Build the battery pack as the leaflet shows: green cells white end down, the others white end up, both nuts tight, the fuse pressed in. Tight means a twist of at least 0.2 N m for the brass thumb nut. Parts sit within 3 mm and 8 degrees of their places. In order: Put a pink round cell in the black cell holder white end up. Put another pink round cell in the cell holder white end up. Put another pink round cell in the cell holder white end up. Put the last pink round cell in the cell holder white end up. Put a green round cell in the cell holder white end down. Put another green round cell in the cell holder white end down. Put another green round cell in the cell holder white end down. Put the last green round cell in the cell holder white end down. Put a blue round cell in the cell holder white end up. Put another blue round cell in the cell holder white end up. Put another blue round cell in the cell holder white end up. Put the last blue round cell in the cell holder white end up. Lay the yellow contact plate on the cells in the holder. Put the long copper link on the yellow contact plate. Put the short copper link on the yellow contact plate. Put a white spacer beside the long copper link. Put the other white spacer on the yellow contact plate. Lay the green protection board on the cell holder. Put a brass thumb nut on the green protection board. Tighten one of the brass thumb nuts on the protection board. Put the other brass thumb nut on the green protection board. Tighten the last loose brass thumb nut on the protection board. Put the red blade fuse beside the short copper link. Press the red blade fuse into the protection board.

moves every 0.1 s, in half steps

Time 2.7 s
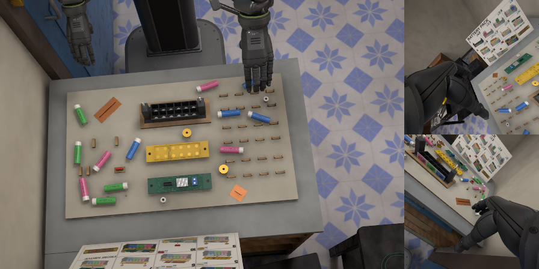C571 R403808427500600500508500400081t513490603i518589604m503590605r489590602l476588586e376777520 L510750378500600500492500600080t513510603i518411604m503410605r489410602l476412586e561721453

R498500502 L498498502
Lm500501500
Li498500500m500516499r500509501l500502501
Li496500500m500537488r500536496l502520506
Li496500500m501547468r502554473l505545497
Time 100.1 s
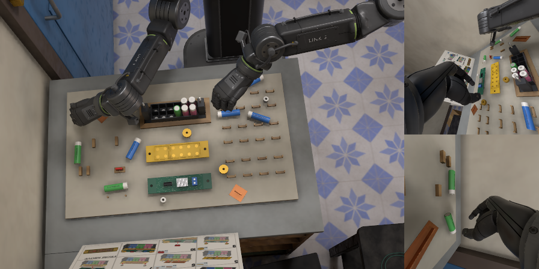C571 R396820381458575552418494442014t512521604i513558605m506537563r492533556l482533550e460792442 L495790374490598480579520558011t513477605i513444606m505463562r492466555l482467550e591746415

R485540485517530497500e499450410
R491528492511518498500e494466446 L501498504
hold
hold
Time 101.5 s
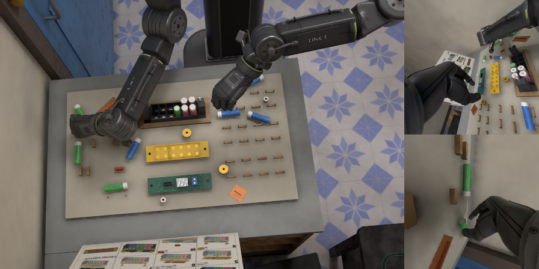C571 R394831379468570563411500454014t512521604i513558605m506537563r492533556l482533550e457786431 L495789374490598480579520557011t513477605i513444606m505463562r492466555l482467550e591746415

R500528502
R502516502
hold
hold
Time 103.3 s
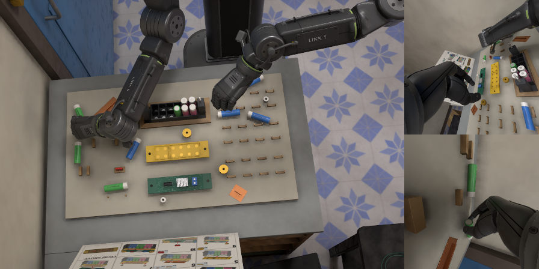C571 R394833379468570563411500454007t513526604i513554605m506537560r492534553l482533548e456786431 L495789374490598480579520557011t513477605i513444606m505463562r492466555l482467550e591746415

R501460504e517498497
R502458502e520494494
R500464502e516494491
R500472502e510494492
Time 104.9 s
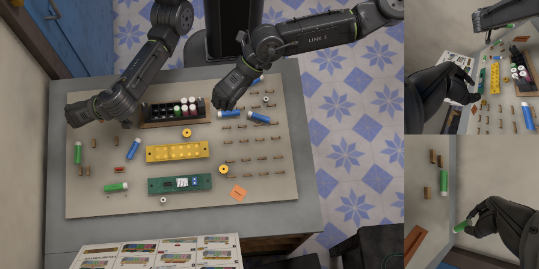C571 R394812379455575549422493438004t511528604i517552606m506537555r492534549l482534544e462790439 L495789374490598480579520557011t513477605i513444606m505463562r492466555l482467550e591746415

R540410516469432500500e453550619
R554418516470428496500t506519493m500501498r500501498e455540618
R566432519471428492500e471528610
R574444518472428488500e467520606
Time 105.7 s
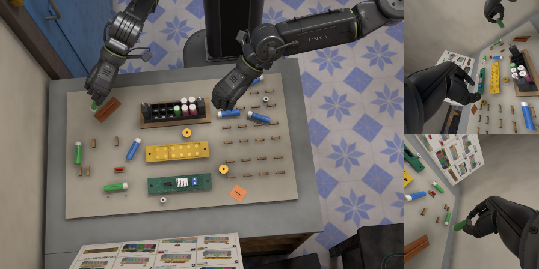C571 R415795382453587483485473405005t514527605i517552606m506538553r491536547l482535543e447799475 L495789374490597480579520557011t513477605i513444606m505463562r492466555l482467550e591746415

R580488519492432470500e393474571
R580490517498434469500t505520492e407472551
R580492517504434468500
R581490516508436469500
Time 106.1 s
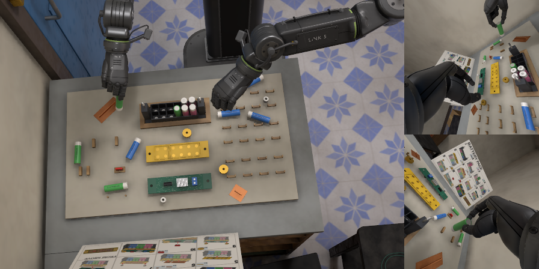C571 R429794384477592469516472405005t516527605i517552606m506538553r491536547l482535543e431795485 L495789374490597480579520557011t513477605i513444606m505463562r492466555l482467550e591746415

R581490514514438470500e406460492
R583490512519438473500e387446474
R585492512525438478500e376434456
R585496512528440481500e382426437
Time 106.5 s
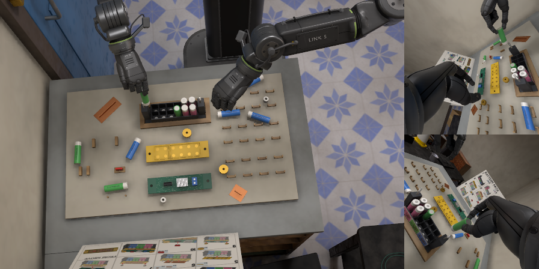C571 R442792386498596473542477412005t517527605i517552606m506538553r491536547l482535543e415787482 L495789374490597480579520557011t513477605i513444606m505463562r492466555l482467550e591746415

R587504513533444486500e396422417
R587514513536448491500e419426405
R575528510533454496500e444438408
R560538507531462500500e466454420
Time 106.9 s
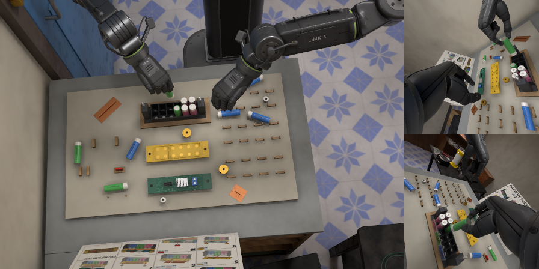C571 R457795388508599493566489426005t517527605i517552606m506538553r491536547l482535543e400776468 L495789374490598480579520558011t513477605i513444606m505463562r492466555l482467550e591746415

R538542505522472502500e483470442
R520536504516482503500e491480462
R507524503e494488478
R502512502504496501500
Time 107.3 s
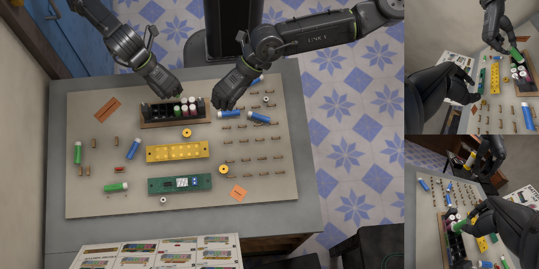C571 R462801389507600505575498434005t517527605i517552606m506538553r491536547l482535543e398772460 L495789374490598480579520557011t513477605i513444606m505463562r492466555l482467550e591746415

Rt501519493
hold
hold
hold
hold
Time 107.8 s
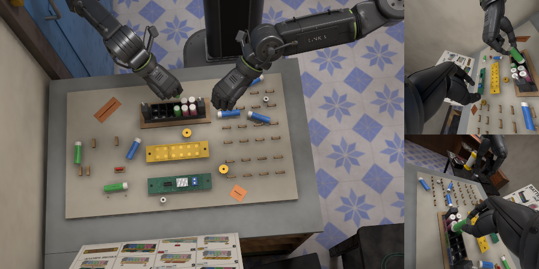C571 R462802389507600505576498434005t517527605i517552606m506538553r491536547l482535543e398771460 L495789374490598480579520557011t513477605i513444606m505463562r492466555l482467550e591746415

R502498502498500502500
R502498500493500505500
R502498500488500508500
R502498500486500510500
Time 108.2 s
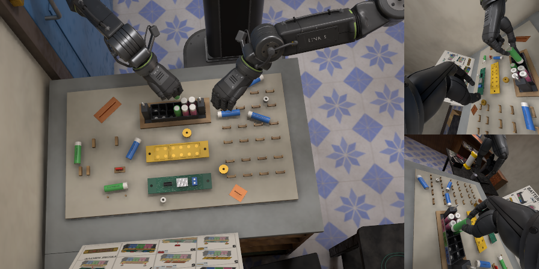C571 R462802388505600501576497435005t517527605i517552606m506538553r491536547l482535543e398771460 L495789374490598480579520557011t513477605i513444606m505463562r492466555l482467550e591746415

R502498502486500510500
R502498502488500508500
hold
hold
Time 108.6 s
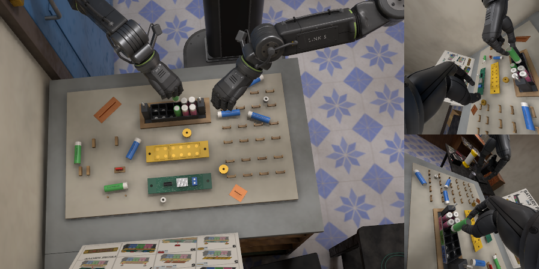C571 R461802388500600495576497435005t517527605i517552606m506538553r491536547l482535543e397771461 L495789374490598480579520557011t513477605i513444606m505463562r492466555l482467550e591746415

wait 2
R502502500500500502500
R502506500
R502516500
R502524500500500502500
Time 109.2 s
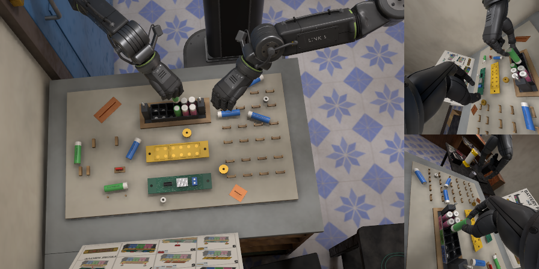C571 R461802388500600495576497435005t517527605i517552606m506538553r491536547l482535543e398772461 L495789374490598480579520557011t513477605i513444606m505463562r492466555l482467550e591746415

R502534502
R502540502
R502538502
R502532502
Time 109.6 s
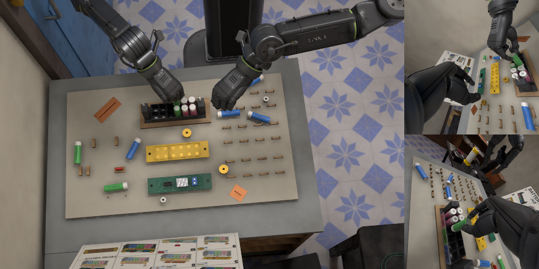C571 R461809388499600495576498435005t517527605i517552606m506538553r491536547l482535543e399774463 L495789374490598480579520557011t513477605i513444606m505463562r492466555l482467550e591746415

R502522502
R502514502
hold
hold
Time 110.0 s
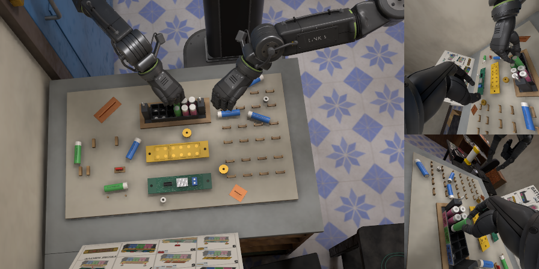C571 R461812388499600495576498435005t517527605i517552606m506538553r491536547l482535543e400774463 L495789374490598480579520557011t513477605i513444606m505463562r492466555l482467550e591746415

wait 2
R501498504
R501500504
hold
R501502504
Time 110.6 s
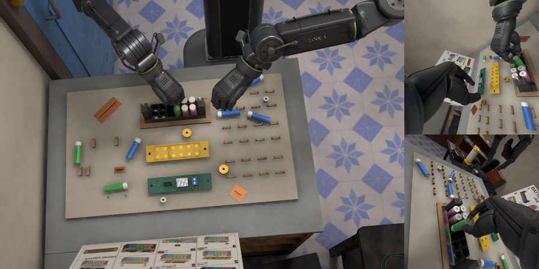C571 R461813388499600495576498435005t517527605i517552606m506538553r491536547l482535543e400774464 L495789374490598480579520557011t513477605i513444606m505463562r492466555l482467550e591746415

R501504504
R502506502
R502508502
R502508502
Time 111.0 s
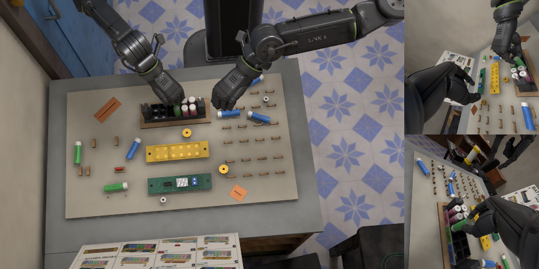C571 R461814388499600495576498435005t517527605i517552606m506538553r491536547l482535543e400775464 L495789374490598480579520557011t513477605i513444606m505463562r492466555l482467550e591746415

R502510502
R502510502498500500500
R502512502
R502512502
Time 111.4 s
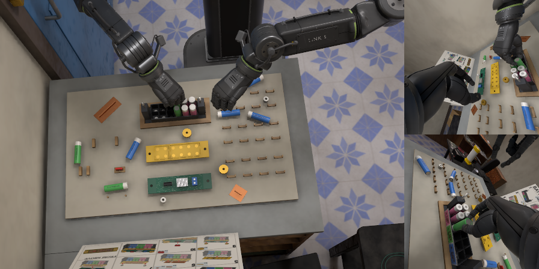C571 R461816388499600495576497435005t517527605i517552606m506538553r491536547l482535543e400775465 L495789374490598480579520557011t513477605i513444606m505463562r492466555l482467550e591746415

R502510502
hold
hold
hold
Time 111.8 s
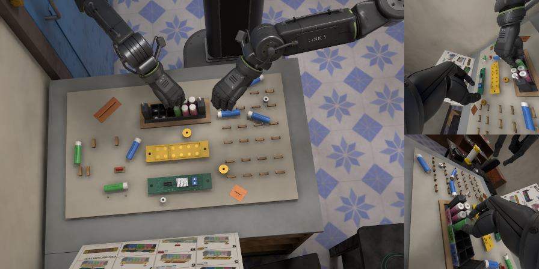C571 R461817388499600494576497435005t517527605i517552606m506538553r491536547l482535543e400776465 L495789374490598480579520557011t513477605i513444606m505463562r492466555l482467550e591746415

hold
Rt500510497i499489496
Rt500499500i500499500
Ri500501500
Rt500499500i501502500
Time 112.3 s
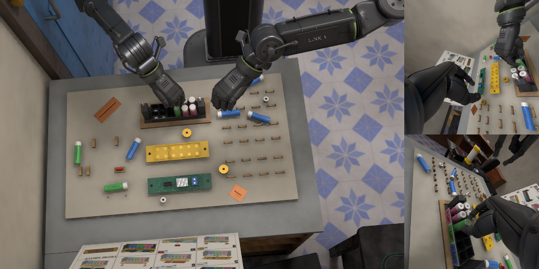C571 R461817388499600494576497435008t516525605i516553606m506538553r491536547l482535543e400776465 L495789374490598480579520557011t513477605i513444606m505463562r492466555l482467550e591746415

Rt500499500i501502500
Rt500498500i501502500
Rt500497500i500502500m500500501r500499501l500500501
Rt498498500i498501500m500499504l501498502
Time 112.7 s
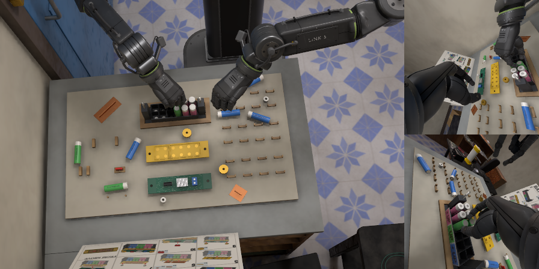C571 R461817388499600494576497435011t516523605i517556606m506538553r491536547l482535543e400776465 L495789374490598480579520557011t513477605i513444606m505463562r492466555l482467550e591746415

R502490502t497499500i496500500m500500505r500499505l500499504
R502476502m500500505r500499504l500499503
R490466490500504500500m500500505
R472464468500508500500t499500500r501499503l500500501
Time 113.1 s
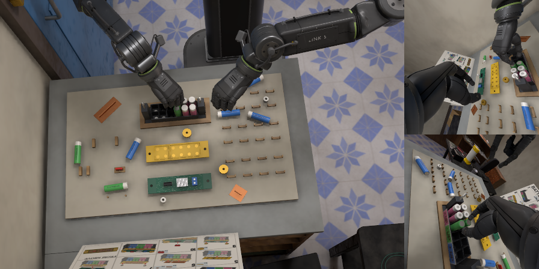C571 R460814387499600495575497434012t514522605i513556606m506537560r491534552l481533547e400775464 L495789374490598480579520557011t513477605i513444606m505463562r492466555l482467550e591746415

R452476442500516498500l501500501
R432492418502526498500l501500501
R423504404502532500500m500500501r500500502l501500503
R418514399502538500500l500500501
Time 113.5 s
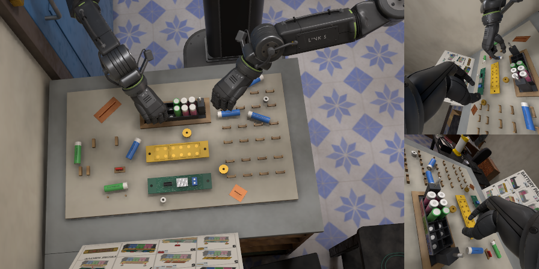C571 R449813373499600496565498424012t513522605i513556606m506537561r492533554l482533549e400773459 L495789374490598480579520558011t513477605i513444606m505463562r492466555l482467550e591746415

R416518398502542500500l500500502
R418520399502544500500m500499501
R418520399502544500500
R418520399502544500500
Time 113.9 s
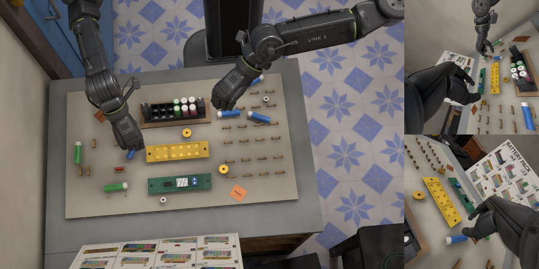C571 R435816356499600499544499410011t513522605i513556606m506536562r492533555l482533550e404775450 L495789374490598480579520558011t513477605i513444606m505463562r492466555l482467550e591746415

R418520399500544500500
R418522399500542500500
R422524406500538500500
R429526415500530500500
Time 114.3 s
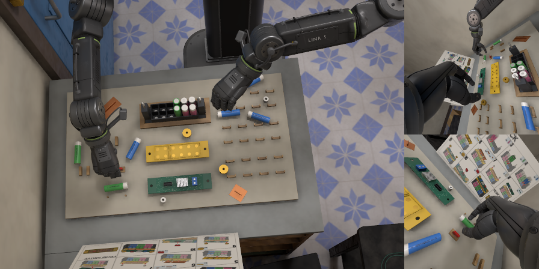C571 R423820341501600500525500403011t513522605i513556606m506536563r492533555l482533550e411774438 L495789374490598480579520558011t513477605i513444606m505463562r492466555l482467550e591746415

R446526433500522502500
R464528456500514502500
R480522476
hold
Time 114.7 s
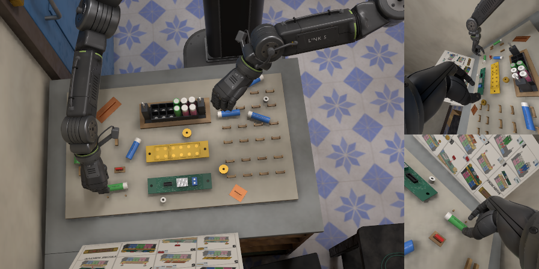C571 R415825332501600501515501401011t513522605i513556606m506536563r492533555l482533550e417770428 L495789374490598480579520557011t513477605i513444606m505463562r492466555l482467550e591746415

hold
hold
hold
hold
R504510501t499499500i499502500
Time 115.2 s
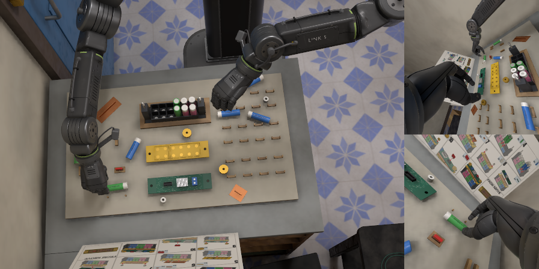C571 R415825331500600500515500401011t513522605i513556606m506536563r492533555l482533550e418770427 L495789374490598480579520557011t513477605i513444606m505463562r492466555l482467550e591746415

R504522501
R502534500
R502540500
R502536500
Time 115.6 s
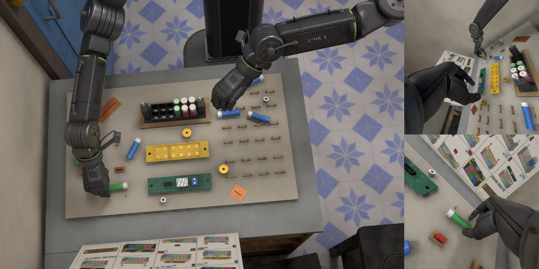C571 R415831331500600500515500401013t512522605i512557606m506536563r492533555l482533550e420770425 L495789374490598480579520557011t513477605i513444606m505463562r492466555l482467550e591746415

R504528503
R502516502500502502500
hold
hold
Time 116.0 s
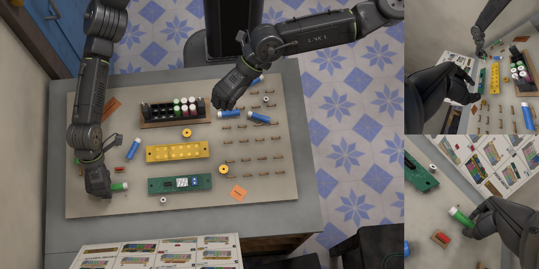C571 R415834331500600500515500401013t512522605i512557606m506536563r492533555l482533550e422770424 L495789374490597480579520557011t513477605i513444606m505463562r492466555l482467550e591746415

hold
Ri500501499
hold
Rt500507500i500494500
Ri500496500
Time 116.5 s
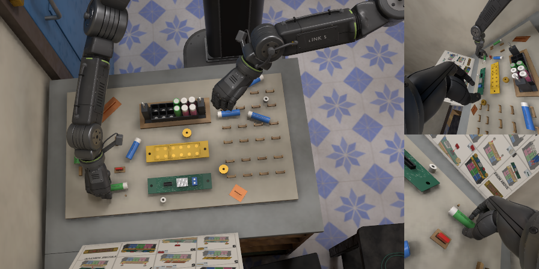C571 R415834331500600500514500401012t512522605i512557605m506536563r492533555l482533550e422770424 L495789374490598480579520557011t513477605i513444606m505463562r492466555l482467550e591746415

Ri500496500
Rt501509499i501494500
R502500502t500509499i500495500
Rt500505499i500499500
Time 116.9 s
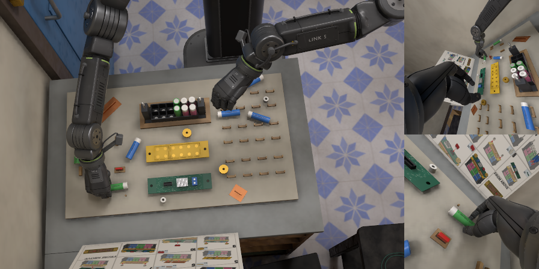C571 R415834331500600500514500401006t512525606i513553606m506536563r492533555l482533550e422770424 L495789374490597480579520557011t513477605i513444606m505463562r492466555l482467550e591746415

Rt500506498i500498499m500500499r500500499l500500499
Rm500500498
R502498502r500501498l500500498
R502492502m500500498
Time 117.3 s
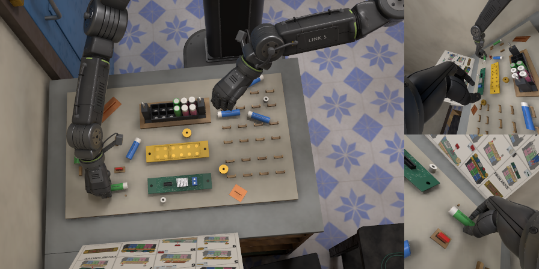C571 R415834331500600500514500401006t512526605i513553606m506536561r492534554l482533549e422770424 L495789374490598480579520557011t513477605i513444606m505463562r492466555l482467550e591746415

R502484502
R501472504
R503466505
R503462505
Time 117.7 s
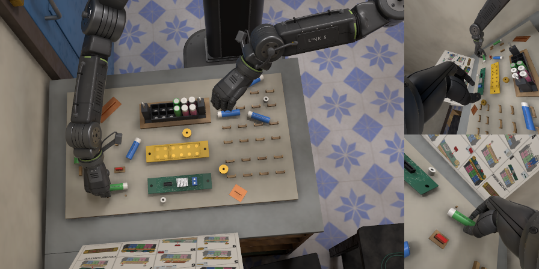C571 R415831331500600500514500401006t512527605i513554606m506537560r492534553l482533548e420770425 L495789374490598480579520557011t513477605i513444606m505463562r492466555l482467550e591746415

R501466504
R502472502
R502480502
hold
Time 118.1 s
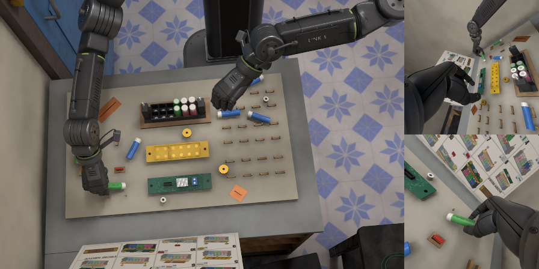C571 R415827331500600500514500401006t512527605i513554606m506537560r492534553l482533548e419770427 L495789374490598480579520557011t513477605i513444606m505463562r492466555l482467550e591746415

hold
hold
hold
Rt501505499i501493498
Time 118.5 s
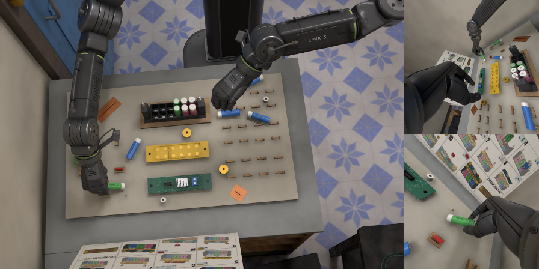C571 R415826331500600500514500401006t512527605i513554606m506537560r492534553l482533548e418770427 L495789374490598480579520557011t513477605i513444606m505463562r492466555l482467550e591746415

R504494503t502511497i502487496m500500499r500500499l500500499
R504482503t502518494i503481493m500500497r500500498l500500498
R505466507500498502500t503521493i504480492
R516450521498496508500t502521492m500500497r500500498l501501498
